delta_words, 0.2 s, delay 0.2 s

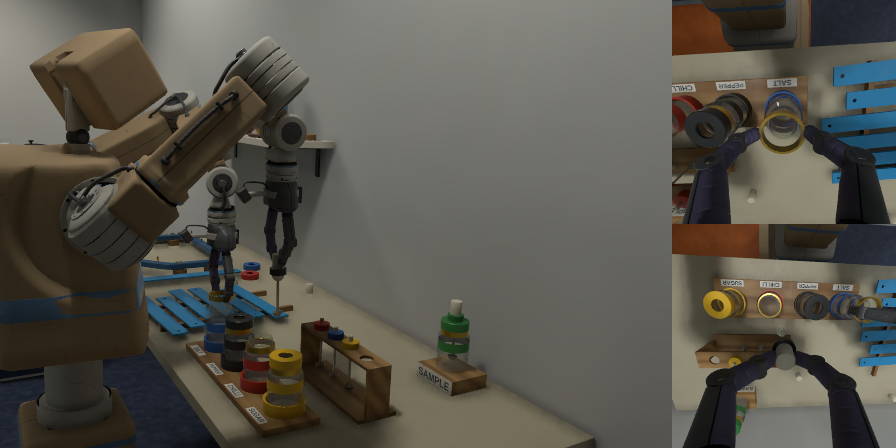R -96 276 1140, -1 100 6, -49 -6 87, 14, tips 0 -15 144, 0 16 145. L -229 390 1279, 0 100 -1, -49 1 87, 47, tips 0 30 146, 0 -34 146. Base. Camera 527, 1 18 98, 100 -4 0

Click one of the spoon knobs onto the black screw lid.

R right 1 close 14t500539473i500446453 L left 1 down 2 away 1 close 15t500477493i500539486 B500500500
